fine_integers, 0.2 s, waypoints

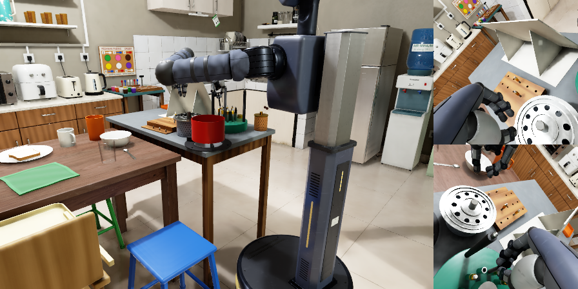R 598 -3 999, -11 -8 -99, 80 58 -13, 1, tips 14 40 123, 23 53 125, 6 58 125, -10 41 57, -22 41 52. L 635 204 1022, 1 0 -100, -98 17 -1, 14, tips 15 -32 124, 24 -61 125, 6 -61 125, -10 -40 66, -21 -39 60. Base. Camera -681 945 1248, 77 -56 -32, -59 -81 0
59842,-282,99879,-13965,-27395,1849,109,1438,3960,12347,2344,5350,12517,637,5788,12504,-972,4125,5695,-2153,4082,5168,63456,20398,102199,-20158,24012,-135,1385,1507,-3209,12450,2393,-6108,12547,648,-6080,12548,-984,-4007,6636,-2141,-3935,5963,0,0,0

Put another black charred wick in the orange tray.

59858,-277,100761,-13963,-27367,1898,0,1740,5859,11546,2104,4367,12122,537,4586,11903,-980,4140,5663,-2152,4179,5072,63475,20398,102180,-20161,24013,-131,1360,1518,-3210,12462,2405,-6120,12557,636,-6080,12502,-994,-3996,6575,-2122,-3945,5961,0,0,-5
